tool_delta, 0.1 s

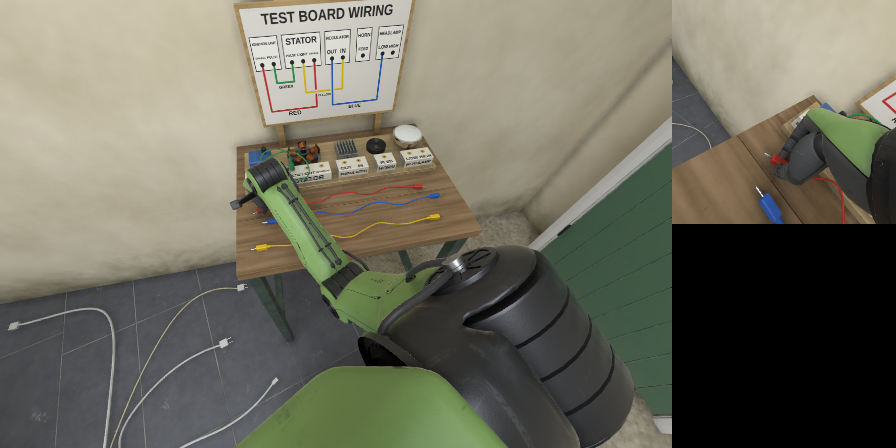R -211 598 490, 0 100 0, -55 0 83, 1, tips 15 34 124, 16 57 126, 6 44 68, -10 41 60. Base. Camera 613, 0 81 59, 100 0 0

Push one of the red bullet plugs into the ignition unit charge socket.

R503505500499511515499t501504499i500496499m500500500r500500500 B500500500
